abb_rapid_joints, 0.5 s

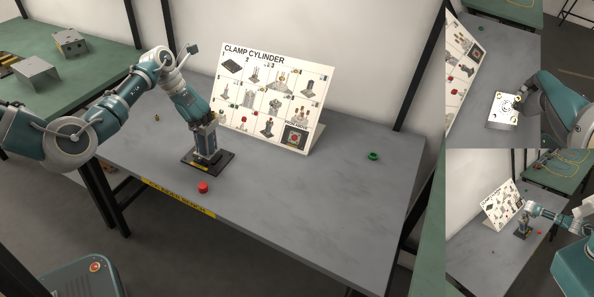R joints 44 16 -49 74 11 -91 118, 654 -94 194, 25 28 -93, 28 -94 -21, 4, tips 14 34 124, 16 60 126, 6 45 63, -10 42 56, -22 41 51. Torso joints 899. Base. Camera 382 -809 771, 31 67 -67, 89 -46 -6
MoveAbsJ [44.3,15.7,-48.8,74.1,11.1,-91.3,117.8], vmax, fine, tool0;
g_MoveTo 3.9;
Set_thumb [14.5,33.7,124.3];
Set_index [16.2,60.3,125.7];
Set_middle [6.5,45.0,62.6];
Set_ring [-10.2,42.3,55.8];
Set_little [-21.9,41.4,51.1];
Set_torso [899.4];
Set_base [0.0,0.0,0.0];

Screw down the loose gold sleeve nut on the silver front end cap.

MoveAbsJ [47.0,27.9,-52.5,74.5,39.7,-63.2,60.8], vmax, fine, tool0;
g_MoveTo 9.3;
Set_thumb [13.7,30.2,124.3];
Set_index [16.1,63.6,125.4];
Set_middle [6.5,45.0,62.5];
Set_ring [-10.3,42.0,55.6];
Set_little [-21.4,41.1,51.4];
